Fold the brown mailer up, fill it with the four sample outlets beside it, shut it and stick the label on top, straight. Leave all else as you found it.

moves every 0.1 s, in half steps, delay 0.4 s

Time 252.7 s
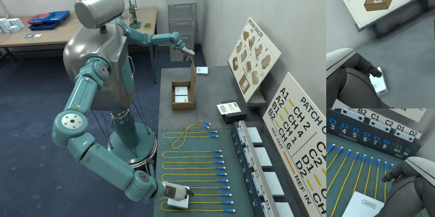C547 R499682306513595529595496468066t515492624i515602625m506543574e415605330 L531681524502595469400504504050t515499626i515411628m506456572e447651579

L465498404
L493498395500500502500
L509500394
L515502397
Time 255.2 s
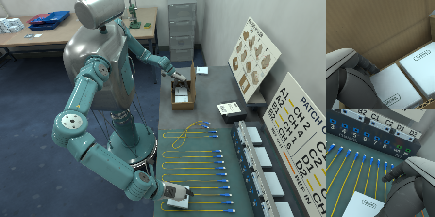C547 R499682306513595528595496468066t515492624i515602625m506543574e414605330 L514698475502595469400503504064t515507625i515399625m506456574e448671551

Lt500496500i500504500
Lt500496500i500504500
Lt499500500i500501500
Lt500494501i500506501m500500499
Lt500488502i500512502m500500497
Lt501483502i500516502
Lt501484501m500500497
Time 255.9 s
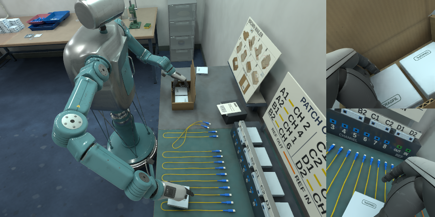C547 R499682306513595528595496468066t515492624i515602625m506543574e415605330 L514698475502595469400503504057t515503625i515404625m506456574e448671551

Lt501484501i501516501m500500497
Lm500500497
Lm500500497
Lt500484501m500500497
L500498500
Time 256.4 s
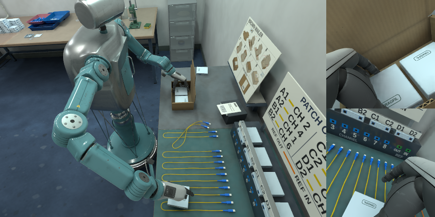C547 R499682306513595528595496468066t515492624i515602625m506543574e415605330 L514698475502595469400503504055t515501625i515406626m506456569e448671551

L501498496i500515501m500500497
L499498494
L499500492
L499500494m500499498
L501500496
hold
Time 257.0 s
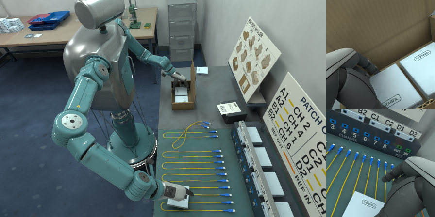C547 R499682306513595528595496468066t515492624i515602625m506543574e415605330 L514698475502595469400503504055t515501625i515405626m506456565e449671550

hold
L500500500
hold
hold
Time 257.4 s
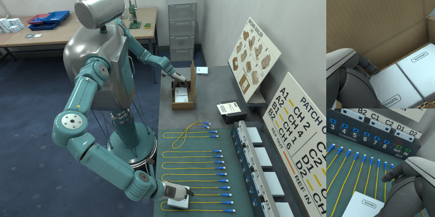C547 R499682306513595528595496468066t515492624i515602625m506543574e415605330 L514698473502595469400503504055t515501625i515405626m506455563e449671549

Lt500492501i500508501
Lt501500500i500501500
Lt500501500i500499500
Lt500502500i500498500
Lt500502500
Li500499500
hold
Lt500499500
Lt500501500i500498500m500501505
Lm500502507
L500490500m500501508
L500472500t500501500m500500506
L500452500m500500504
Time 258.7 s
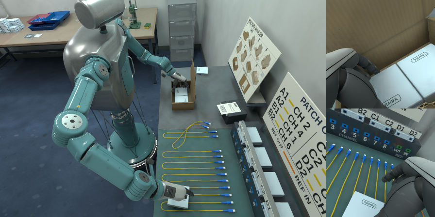C547 R499682306513595528595496468066t515492624i515602625m506543574e415605330 L514698473502595469400503504061t515505625i515402625m506455563e449671549

L498440502500498500500m500500503
L494436513
L490440535500498500500
L485456560
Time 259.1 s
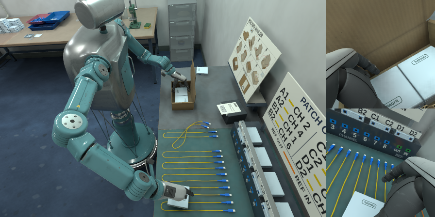C547 R499682306513595528595496468066t515492624i515602625m506543574e415605330 L514694473502595469400504504062t515506625i515400625m506457572e451670549

L481476584e474476577
L483492596
L488498601
L494500601
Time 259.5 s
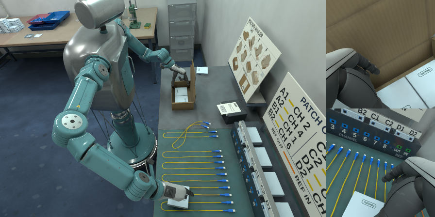C547 R499682306513595528595496468066t515492624i515602625m506543574e415605330 L512681478503595469400504503062t515506625i515400625m506457574e452668554

L502500600
L522502591500502500500
L551504578500504500500
L576506561500506500500
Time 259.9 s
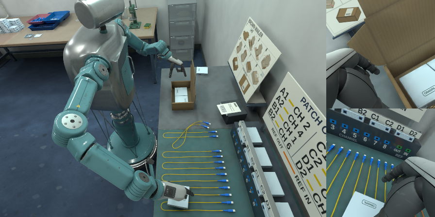C547 R499682306513595529595496468066t515492624i515602625m506543574e415605330 L509679496503595469400504503062t515506625i515400625m506457574e445663568

L589506547500508500500
L595506538500508500500
L597504536500508500500
L595506536500506500500
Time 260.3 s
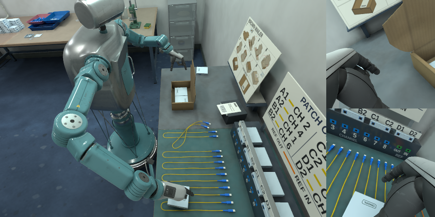C547 R498682306513595529595496468066t515492624i515602625m506543574e415605330 L516680517502595469400504505062t515506625i515400625m506457574e440652582

L595506536500506498500
L596508534502508498500
L598506534502508498500
L574506528500506498500
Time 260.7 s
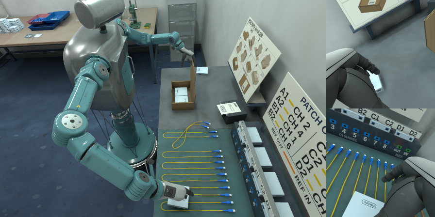C547 R499682306513595528595496468066t515492624i515602625m506543574e415605330 L537681526499595468401503512062t515506625i515400625m506457574e452650577

L536504513
hold
hold
hold
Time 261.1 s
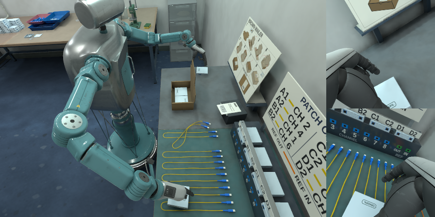C547 R498682306513595528595496468066t515492624i515602625m506543574e414605330 L555682532498595469401503517062t515506625i515400625m506457574e463647570

R502532500500490500500t500497499i500503499 L500532500t500505499i501495499
R502562500500480500500 L500562502
R502570500500480500500 L500570500i500496499
R500558498500486500500 L500558498
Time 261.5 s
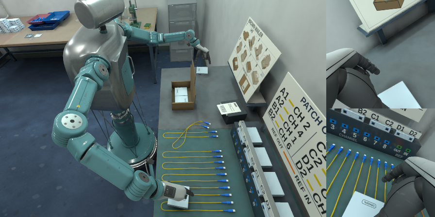C547 R498682306513595528595496468066t515492624i515602625m506543574e415605330 L559683534498595469402504518062t515506625i515400625m506457574e466646567

R498544500498492500500 L498544500
R500532500 L500532500t500501500
R500516500 L500516500
R500506500
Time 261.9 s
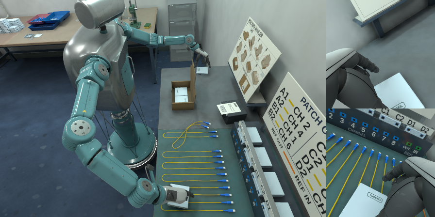C547 R499694306510595530598496479070t515489623i515604624m506543574e420617331 L559694534498595469402504518069t515510624i515395624m506457574e465650564

hold
hold
Rt500507501i500498501 Lt500496501i500503501
Rt500510501i500496501 Lt500494501i500505501
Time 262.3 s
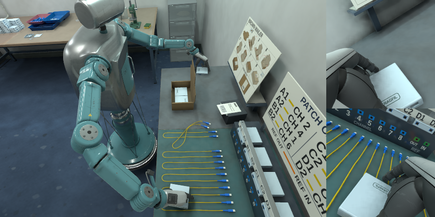C547 R499699306509595530598496482070t515489623i515605624m506543574e421620332 L559700533498595469402504518070t515512623i515395624m506457574e465651563

Rt500509501i500495501
Rt500507500i500495500 Lt500495501i500505501
Rt500502500i500502499 Li500506500
Rt500509501i500497500m500500499 Lt500501500
Rt500515502i500491502m500500497 Lt500497501i500505501
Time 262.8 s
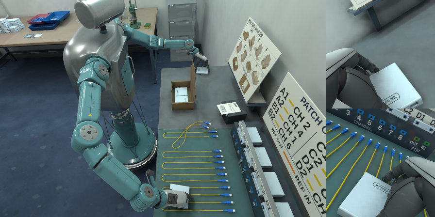C547 R499699306509595529598496482063t515494624i515602625m506543574e421620332 L559700534498595469402504518066t515509624i515398625m506457574e465651563

Rt500519501i500487502 Lt500489503i500509502m500500497
Rm500500497 Lt500483503i501514502
Rm500500497 Lm500500497
Ri501487502m500500497 Li501515502m500500497
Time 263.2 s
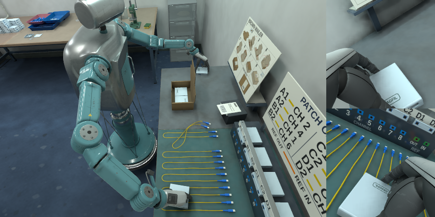C547 R499699306510595529598496481057t515498624i515597626m506543573e421620332 L559700534498595469402504518061t515507624i515404625m506457574e465651563

Rm500500497 Lm500500497
Lm500500497
Rm500500497 Li500515501m500500497
hold
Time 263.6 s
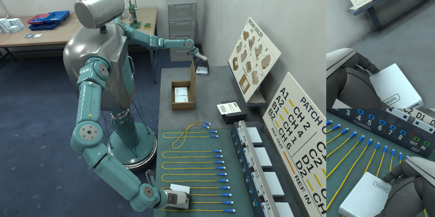C547 R498699306509595529598496481055t515501625i515598626m506543570e421620332 L559700534498595469402504518056t515502626i516405626m506457571e465651563

Lm500500497
R500494500t501515501i500486502m500501497 L500496500
R500464500 L500476500t501487502m500500497
R500432500 L500452502
R501416506 L498442502
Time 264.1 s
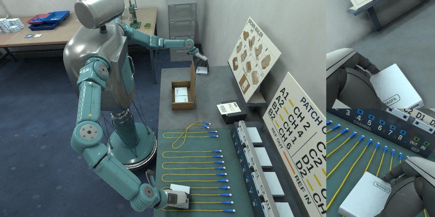C547 R499699306509595529598496481055t515501625i516598626m507543566e421620332 L559700534498595469402504518056t515503625i515406626m506457566e465651563

R505420517502496500500 L496442497i500513501m500499499
R514442547502490500500 L491444496
R520468581500484500500 L481450492500498502500
R525486600500480500500 L464464487500496502500
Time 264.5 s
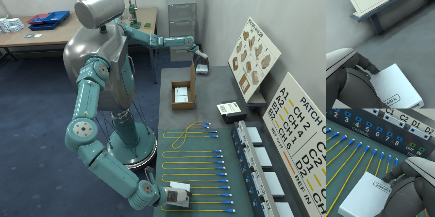C547 R499688306510595529598496481055t515500625i515597626m507544563e418611330 L559691534498595469402504518057t516503625i515406626m506457563e465649565

R526496604500478500500 L447478480500496500500e463502536
R524500604502480500500 L435488476500496500500
R522500606502484500500 L432492473500494500500
R517500607500488500500 L431496475500494502500
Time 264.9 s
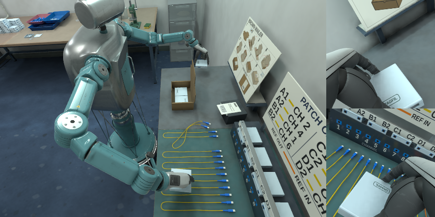C547 R502679318507595530599496490055t515500625i515597626m507544563e415605330 L556682532498595469401504516057t516503626i515406626m506456563e464647568

R513500608500490500500 L431500475500494502500
R507500609 L429500475500494502500
R503498608 L430500473498494500500
R501500608 L430500473498496500500
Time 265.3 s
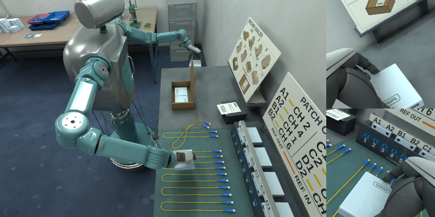C547 R507679344502595530600497504055t515500625i515597626m507544563e416606330 L540679527500595469401504512057t516503626i515406626m506456563e453649577

R499500608502504500500 L430500473500496502500
R499500608 L434500470500494502500
R499500608500504500500e529544507 L439502465500494500500
R499500608500504500500e538552513 L445502455500496500500
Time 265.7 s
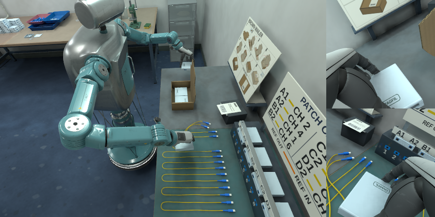C547 R508679364501595531600497506055t515500625i515597626m507544563e418609330 L527679522502595469400504507057t516503626i515406626m506456563e445650581

R501498608500504498500e542562518 L454500449500498502500
R499500606500504498500e550572529 L472500440500498502500
R499498606500504500500e556576537 L488500431
R499500608500504500500t502516501i500487502e562578548 L499500427
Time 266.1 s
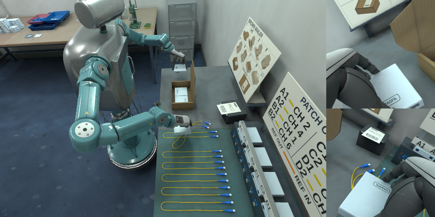C547 R508679387502595531600497504055t515500625i515597626m507544563e422617331 L514679515503595469400504503057t516503626i515406626m506456563e438652583

R499500608500504500500 L505500426
R501500606500504500500 L509498428
R505500607 L513500429
R516500602500502500500 L516500432
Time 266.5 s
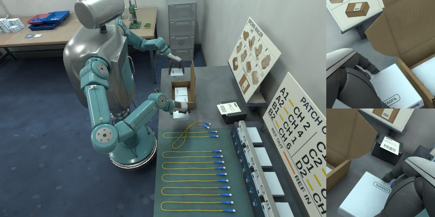C547 R508679413503595531600496501055t515500625i515597626m507544563e436636340 L508679500503595469400504502057t516503626i515406626m506456563e443661572

R524500590 L517500438t499487502m500499500
R517500554 L511500463
R505500519 L504498487
R500500502
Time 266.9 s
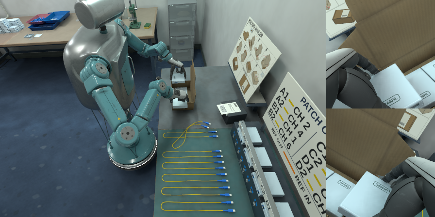C547 R509679433504595531600497499055t516500625i515597626m507544563e447647352 L510679486503595469400503502057t516503626i515406626m506456563e449665561

L500500500
Rt499516500
hold
R502508513 L502508488
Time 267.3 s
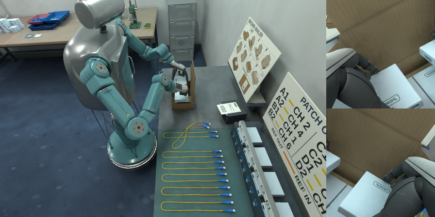C547 R512679442504595531600496498055t517500625i515597626m507544563e455653363 L512679480503595469400503502058t515503625i515406626m506455563e454667553

R506524534 L506522465500498500500
R507542538500498500500e507518530 L507540459
R504556523e493518517 L505556474
R499556508e485516505 L500558490
